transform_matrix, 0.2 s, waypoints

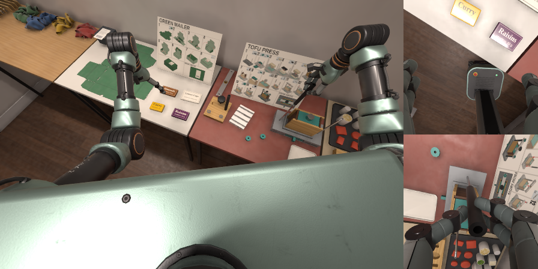R 488 -512 310, 6 -2 -100, 97 -25 6, 6, tips 0 -10 145, 12 13 146, -12 13 146. L 590 192 265, 0 0 -100, 0 -100 0, 126, tips 0 75 145, 12 -74 147, -12 -74 147. Base. Camera 113 -9 832, 39 -4 -92, -11 -99 0
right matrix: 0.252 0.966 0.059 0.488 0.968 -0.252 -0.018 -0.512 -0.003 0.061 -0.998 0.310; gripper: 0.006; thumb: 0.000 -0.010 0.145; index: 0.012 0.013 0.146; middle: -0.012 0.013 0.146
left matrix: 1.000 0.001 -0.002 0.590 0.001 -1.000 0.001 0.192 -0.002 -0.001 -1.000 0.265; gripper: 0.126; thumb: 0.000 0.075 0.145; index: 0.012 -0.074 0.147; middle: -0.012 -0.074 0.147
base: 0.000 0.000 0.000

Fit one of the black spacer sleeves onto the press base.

right matrix: 0.252 0.966 0.059 0.487 0.968 -0.252 -0.018 -0.512 -0.003 0.061 -0.998 0.304; gripper: 0.000; thumb: 0.000 0.004 0.138; index: 0.012 0.001 0.141; middle: -0.012 0.001 0.141
left matrix: 1.000 0.001 -0.001 0.589 0.001 -1.000 0.000 0.192 -0.001 0.000 -1.000 0.265
